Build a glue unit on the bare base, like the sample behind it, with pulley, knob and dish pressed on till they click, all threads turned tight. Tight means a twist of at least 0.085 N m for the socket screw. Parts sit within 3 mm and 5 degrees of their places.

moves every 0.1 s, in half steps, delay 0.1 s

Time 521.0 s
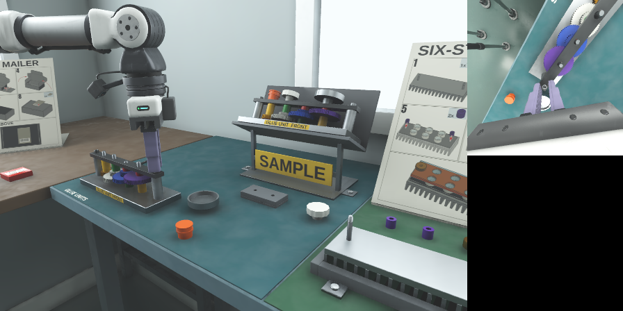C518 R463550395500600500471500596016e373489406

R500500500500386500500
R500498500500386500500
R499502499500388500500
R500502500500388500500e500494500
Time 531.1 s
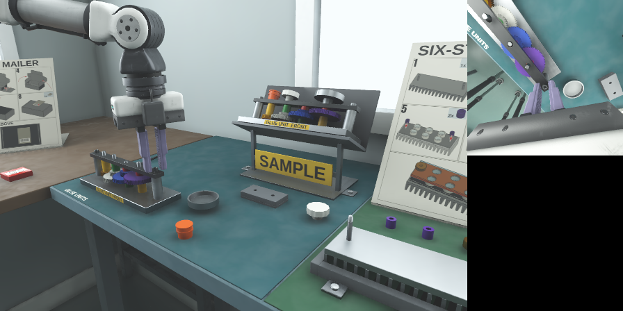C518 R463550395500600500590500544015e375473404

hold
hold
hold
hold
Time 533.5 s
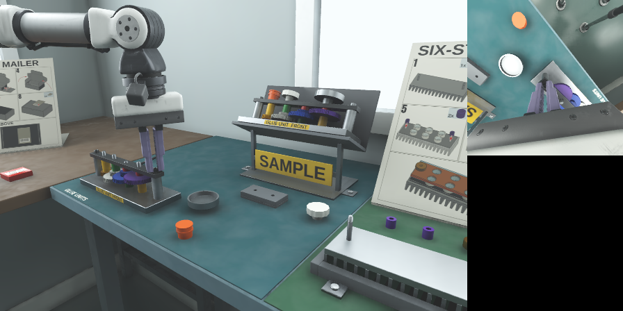C518 R463550394500600500401500487008e374487406

R501502501500614500500
R501502501500612500500
R501502501500612500500e499514501
R501502501500614500500
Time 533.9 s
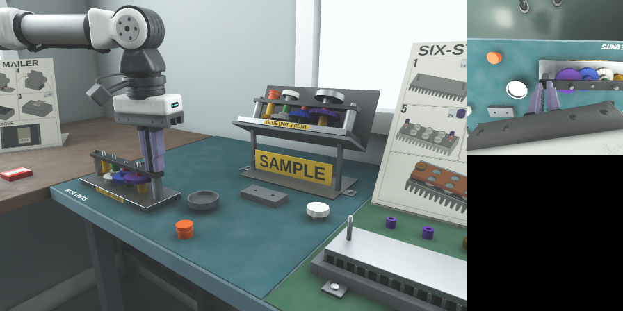C518 R463550394500600500421500561008e374488406

R501502501500614500500
R501502501500614500500
R501502501500590500500
R501502501500548500500
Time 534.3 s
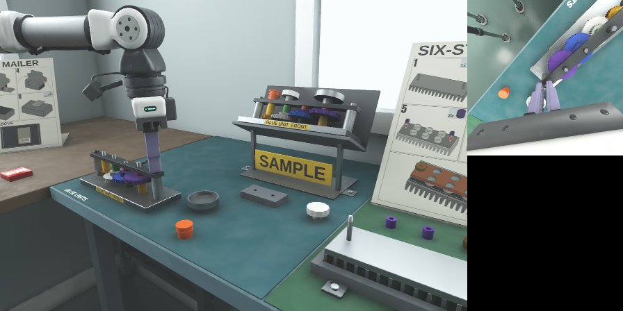C518 R463550394500600500488500599008e374490406

hold
hold
hold
R501502501500498500510
R501502501500498500508
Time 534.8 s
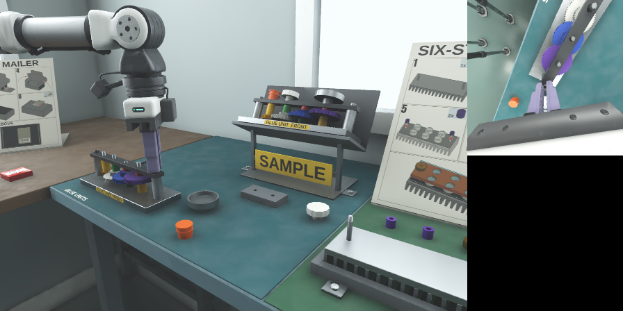C518 R463550394499600500500500600008e374490406

hold
hold
hold
hold
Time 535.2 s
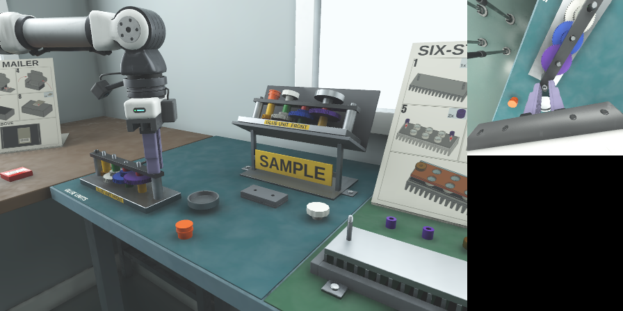C518 R463550395500600500500500600016e374490407

R500498500501476499500
R500500500501434499500
R500500500500402500500e497498500
R500500500499388499500
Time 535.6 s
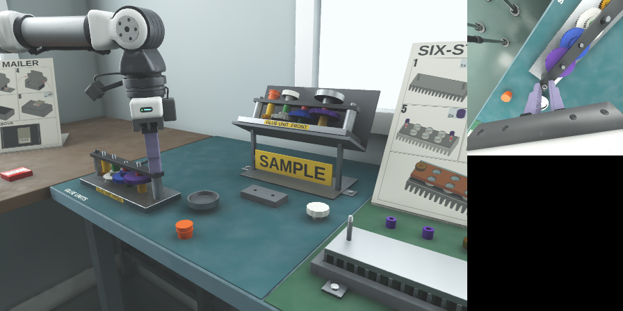C518 R463550395500600500462500593016e373489406

R500500500499386499500
R500500500500386500500
R500500500500388500500
R500500500500388500500
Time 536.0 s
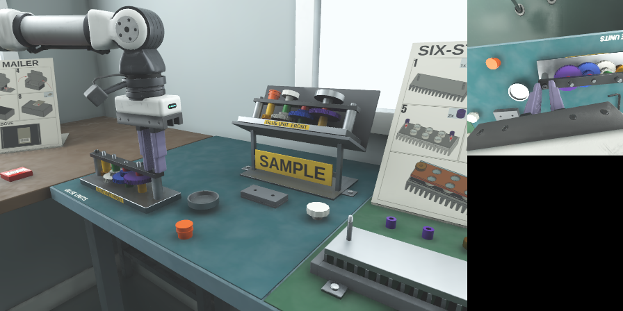C518 R463550395500600501407500538016e374487406

R500500500500386500500
R500500500500386500500
R500500500500386500500
R500500500499388499500e499496499
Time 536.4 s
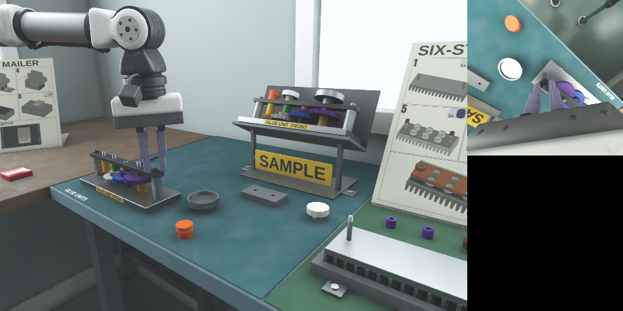C518 R463550395500600501408500460016e374485406

R500500500499388499500
R500500500500386500500
R500500500500386500500
R500500500500386500500
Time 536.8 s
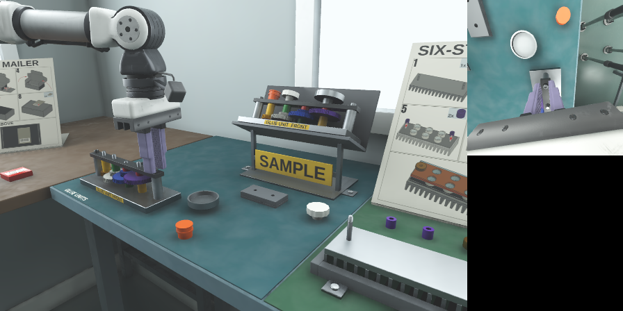C518 R463550395500600500464500407016e374483406

R500500500500386500500
R500500500500388500500
R500500500500388500500
R500500500500386500500e499492499
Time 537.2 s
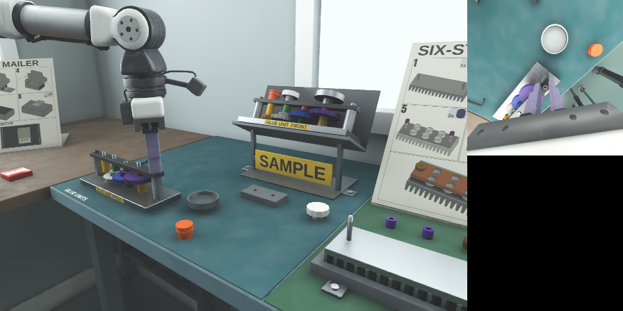C518 R463550395499600500541500409016e374480406

R500500500500386500500
R500500500500386500500
R500498500500386500500
R500500500500388500500
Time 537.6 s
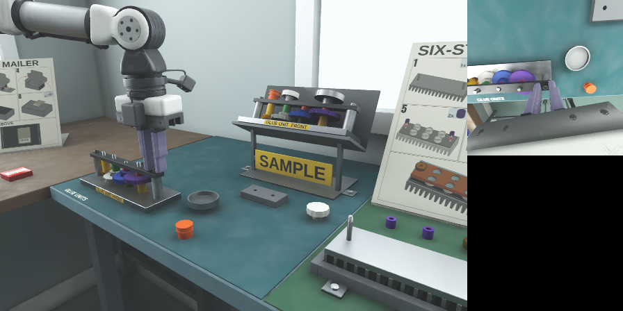C518 R463550395500600500594500466016e375477405

R500500500500388500500
R500500500500386500500
R500500500500410500500
R500500500500452500500
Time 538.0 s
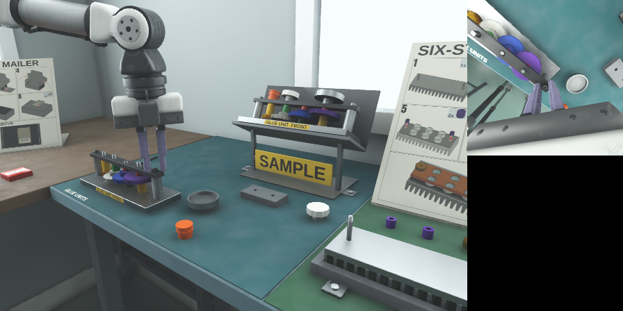C518 R463550395500600500592500538016e375473404

Re499504501
hold
R500500500500502500484
hold
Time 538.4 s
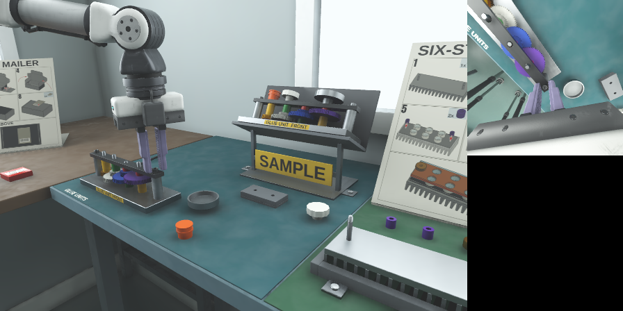C518 R463550395500600500590500544016e375474405

hold
hold
hold
hold
R500500500500524500500
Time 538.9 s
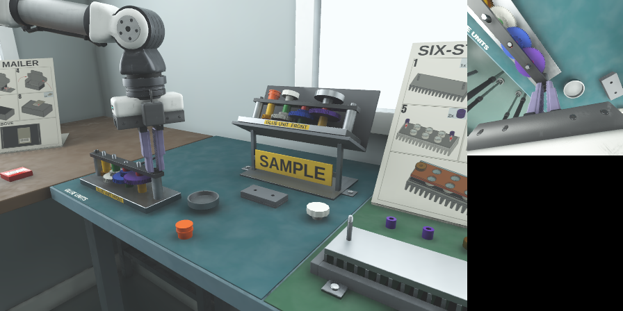C518 R463550395500600500590501543008e375474405

R501500499500568500500
R501500499500602500500
R500500500500616500500
R500500500500618500500e496526504
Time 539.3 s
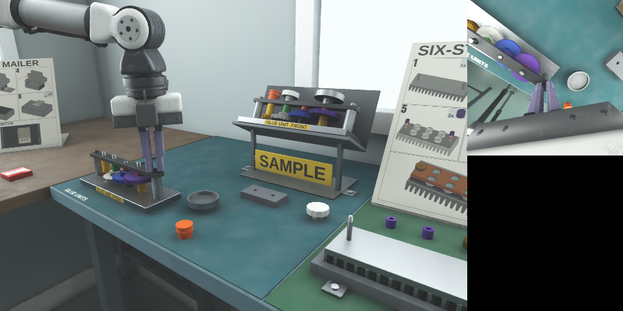C518 R463550395499600500600501495008e375476405

R500500500500618500500
R500500500500618500500
R500500500500618500500
R500500500500616500500
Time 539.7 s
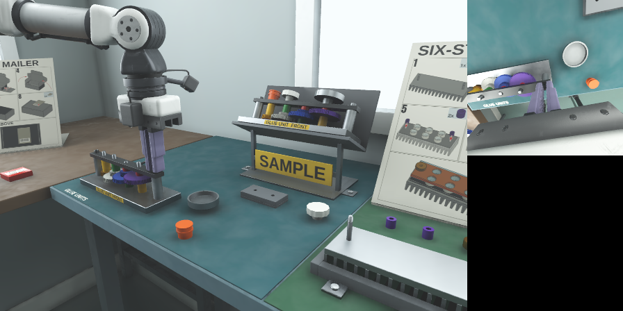C518 R463550395499600500564500423008e374480406

R500500500500616500500
R500500500500618500500
R500500500500618500500e496518501
R499500501500618500500
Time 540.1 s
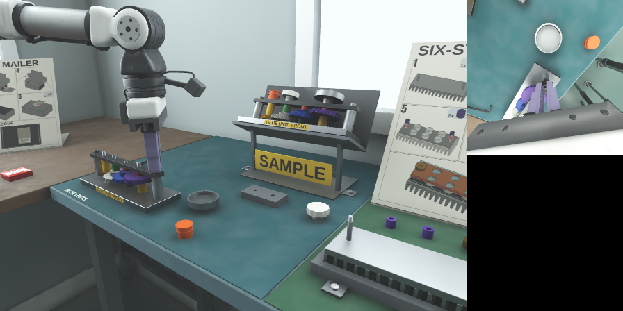C518 R463550394500600500487500401008e374483406

R499500501500618500500
R499500501500618500500
R500500503500618500500
R500500503500618500500e499516501
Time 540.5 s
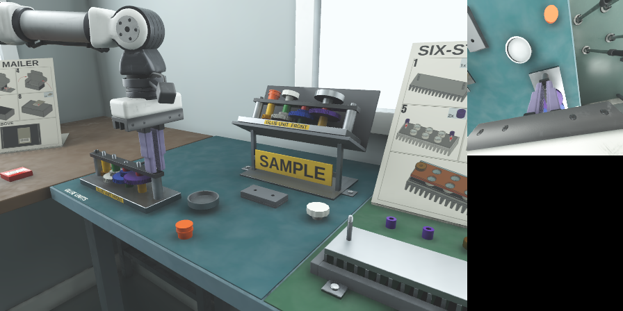C518 R463550394500600500419500442008e374485406

R500500503501618501500
R501500501503620500500
R500502500501620499500
R500502500500620500500
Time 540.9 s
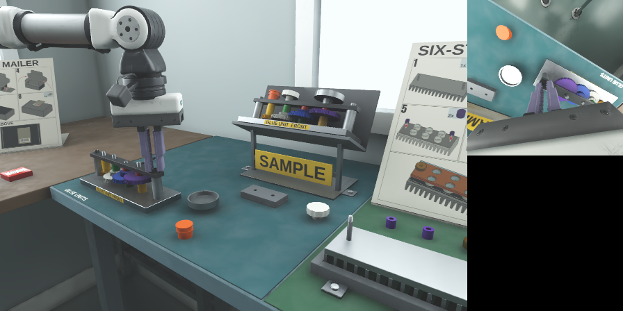C518 R463550395500600501402500520009e373487406

R500502500500618500500e500512500
R500502500500594500500
R500502500500550500500
R500502500500516500500
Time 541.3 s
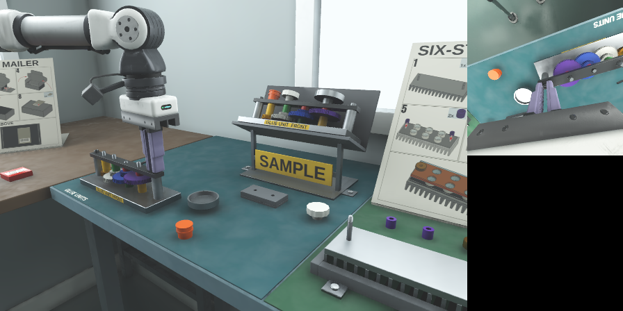C518 R463550395500600500439500579008e373489406

hold
hold
R500502500500534500500
R500502500500564500500
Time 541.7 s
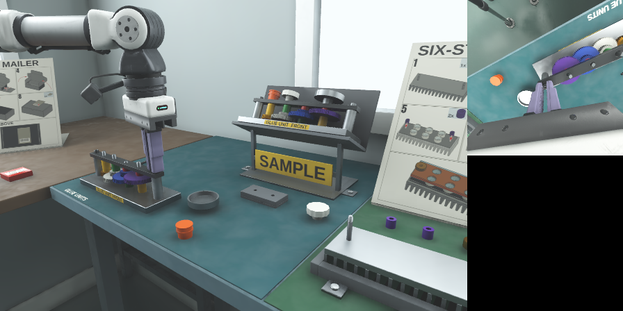C518 R463550395500600500442500581008e373489406

R500502500500554500500
R500502500500524500500
hold
hold
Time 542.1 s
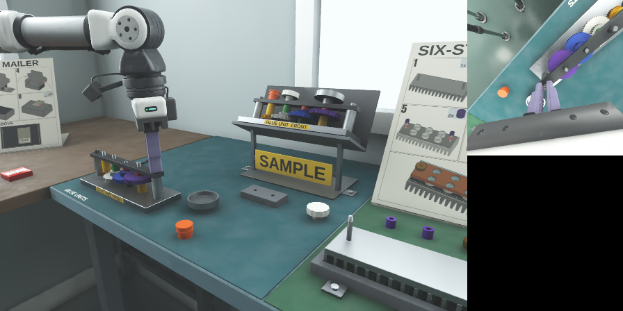C518 R463550395500600500469500595008e373489406

R500502500500534500500e503508500
R500502500500562500500
R499502501500552500500
R499502501500524500500
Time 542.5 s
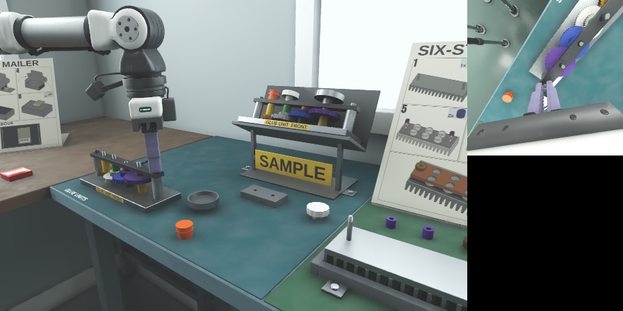C518 R463550394500600500495500600008e373490406

hold
hold
R499502501500498500510
R499502501501498501508
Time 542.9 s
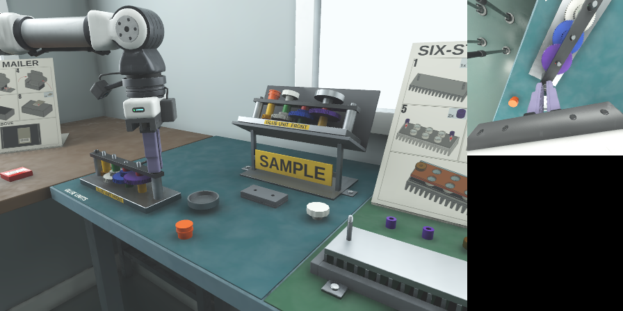C518 R463550394501600500500500600008e373490406

hold
hold
R501500499500494500500
R501498499499462499500
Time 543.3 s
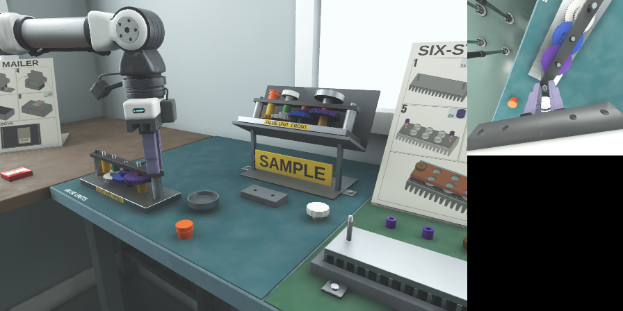C518 R463550395500600500499500600016e373490406

R500500500499424499500
R499500501500404500500
R500500500500400500500e503494500
R501500499500400500500
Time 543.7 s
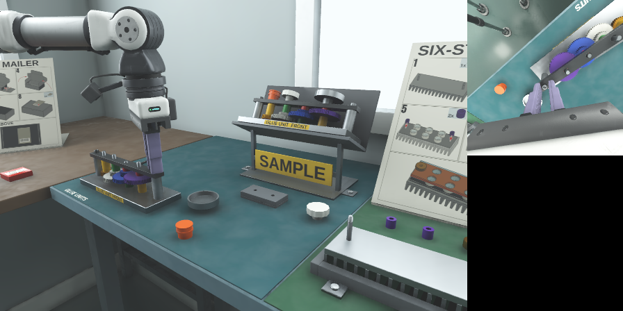C518 R463550395500600500443500582016e373489406

R500500500500406500500
R500500500500440500500
R500500500500476500500
R500500500
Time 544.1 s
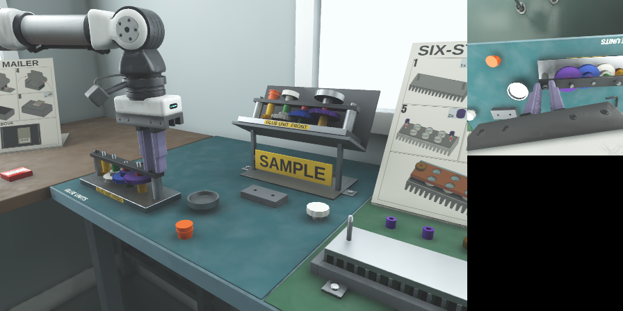C518 R463550395500600501413500550016e373488406

R500500500500500500484
hold
hold
hold
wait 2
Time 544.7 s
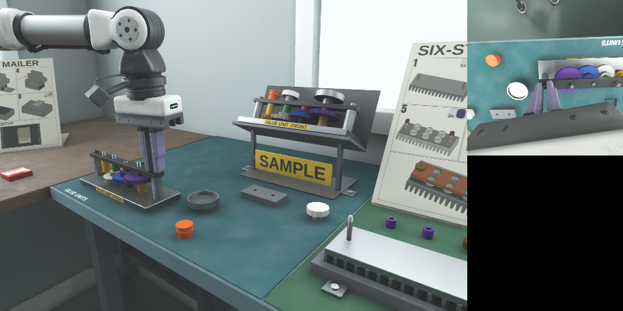C518 R463550395500600501413500550008e373488406

R500500500500506500500
R500500500500542500500
R500500500500576500500
R500500500500564500500
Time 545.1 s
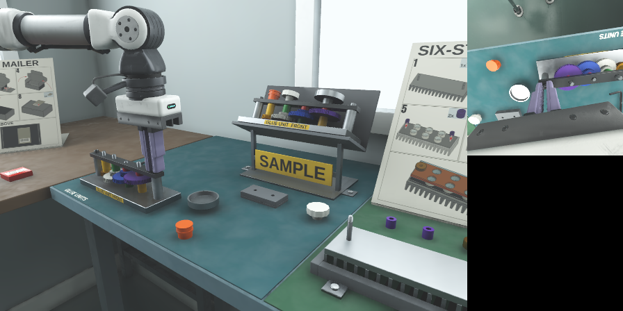C518 R463550395500600500429500570008e373488406

hold
hold
hold
R500502500500502500510
R500502500500502500508
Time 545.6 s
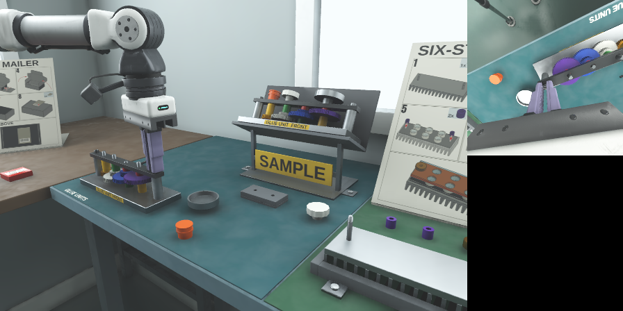C518 R463550394500600500438500578008e373488406

hold
hold
R500500500500474500500e501508501
R500498500500430500500
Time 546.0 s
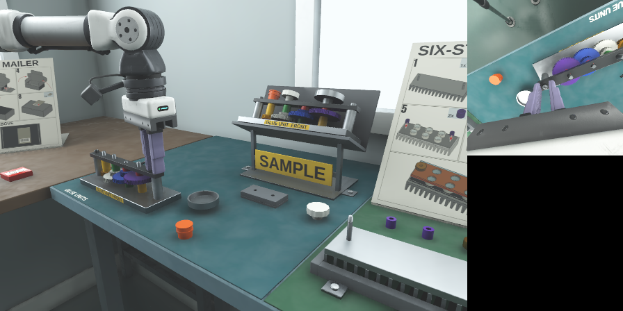C518 R463550395500600500434500575016e373489406

R500490500500422500500
R500478500500454500500
R505468493500482500500
R512470481500486500500
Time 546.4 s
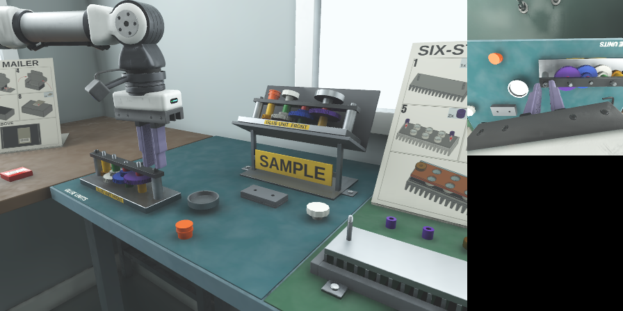C518 R464547394500600501411500546016e374487406

R521482464500478500524
R527504450499470499500
R533518442499464499500
R534524439499462501500
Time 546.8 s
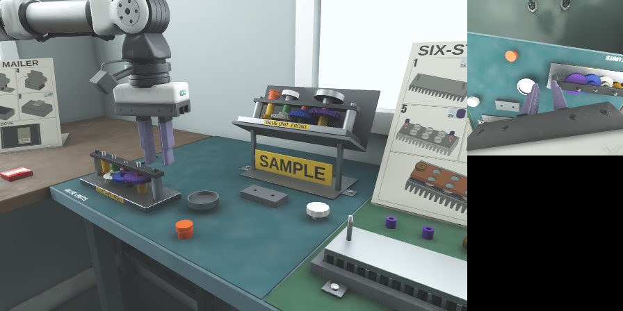C518 R469546385500600500404500528037e381485409

R534524439499462501500
R534524439499462499500
R531522445499462499500
R526518454500462500500
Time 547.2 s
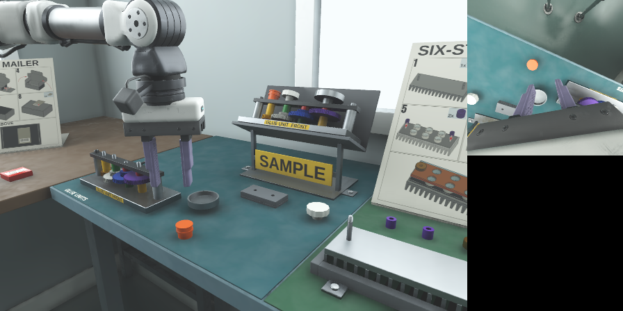C518 R475551373500600500400500502040e394485413

R520518465500470500500
R515522472
R511520479
R506512489
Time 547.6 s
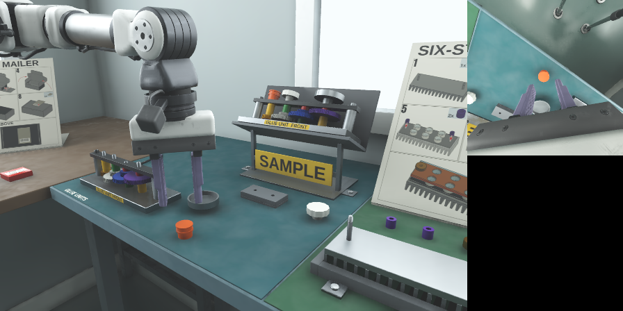C518 R479555367500600500401500488040e402487415

R503504497
hold
R500502500
hold
hold
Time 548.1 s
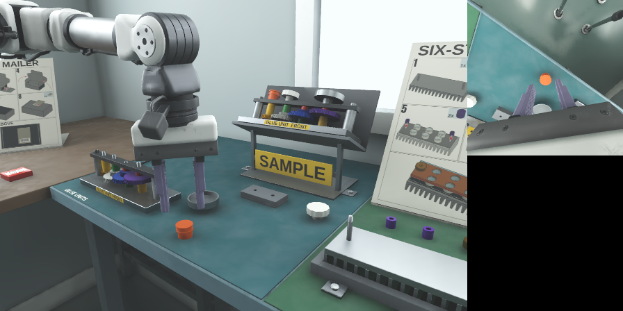C518 R479556367500600500401500488040e403487415

hold
R499510501500498500500
R499522501
R497538500
R499546499
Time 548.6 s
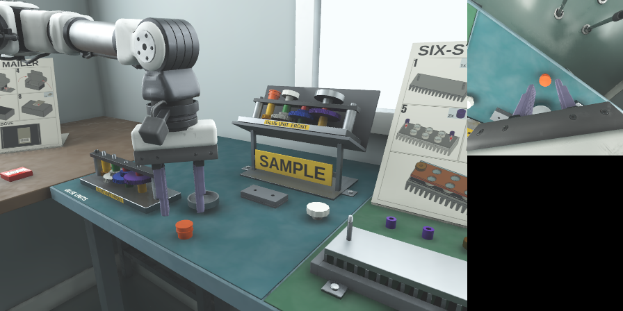C518 R479559367500600500401500487040e403489415

R500540500
R500526500
hold
R500504500
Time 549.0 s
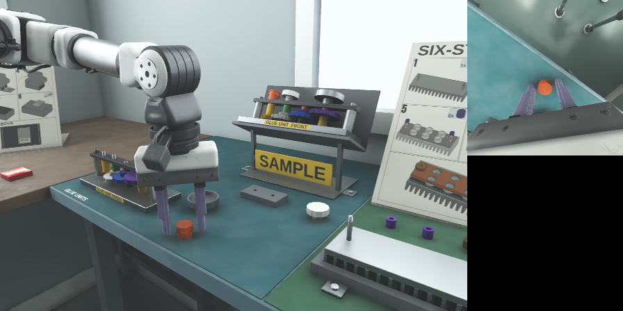C518 R478566367500600500401500487040e403492415

hold
R500500500
R500500500500500500460
hold
R500500500
hold
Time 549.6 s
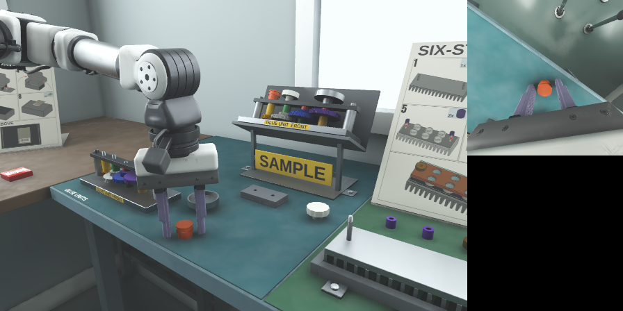C518 R479566367500600500401500487026e404492415

hold
hold
R500496500
R499484501
R495470507
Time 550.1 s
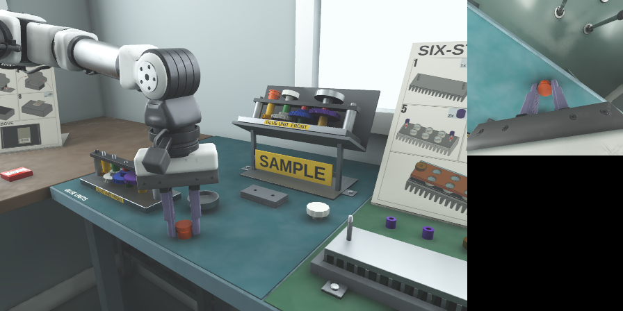C518 R479565367500600500401500488025e403491415

R478454526
R460446548
R445444564
R441446571
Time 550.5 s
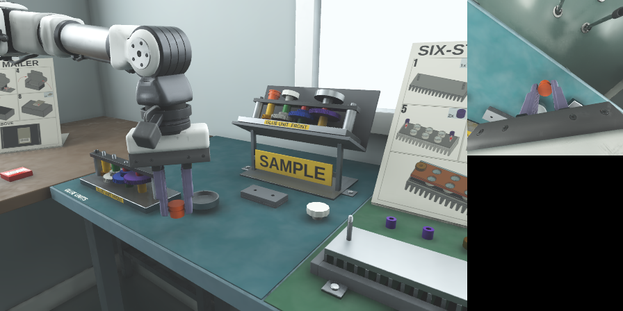C518 R473556373500600500401500488025e389485412

R436450575
R435454577e400486454
R432462577e409496451
R432468579
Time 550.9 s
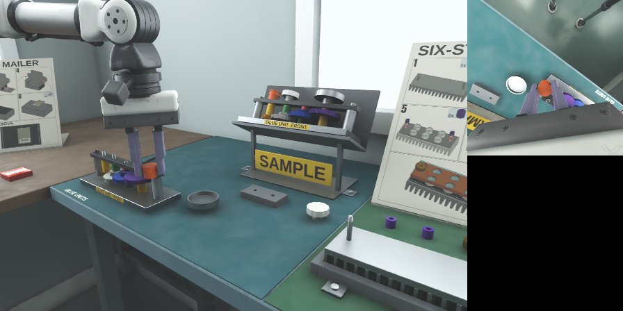C518 R460546388500600500401500488025e369482403

R430476581501500501500
R429484582
R429494582
R429502582
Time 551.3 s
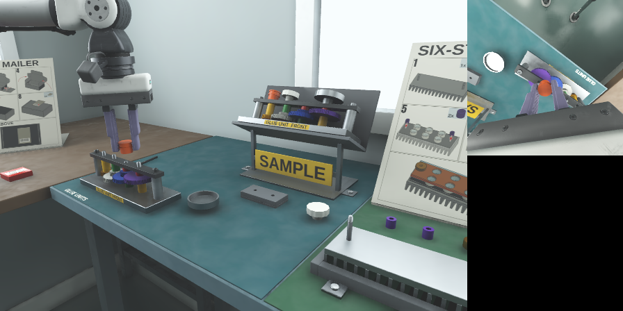C518 R446541405500600500401500488025e355482393

R430508581
R435510574
R451514556
R470516536
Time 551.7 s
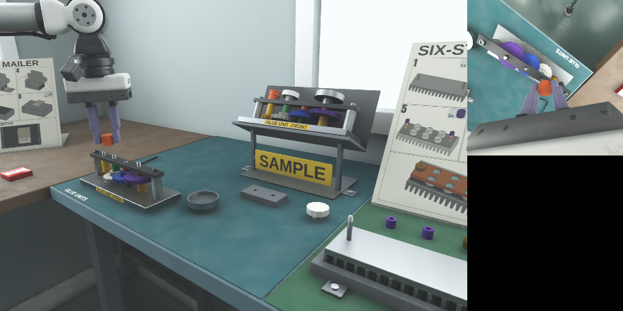C518 R433543420500600500401500488025e348485387

R488514517
hold
hold
R501500499
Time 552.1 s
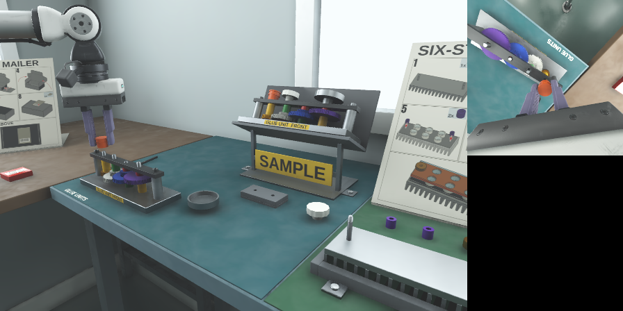C518 R430545424500600500401500488025e347485386

hold
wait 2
R500506500
R500512497
R500514497
